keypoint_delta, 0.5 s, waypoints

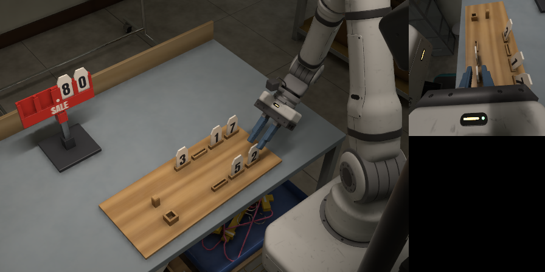R 140 959 898, -54 69 -48, -66 1 76, 22. Base. Camera 1872, 0 72 69, 100 -1 0

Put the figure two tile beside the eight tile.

R496513496500501501500501501
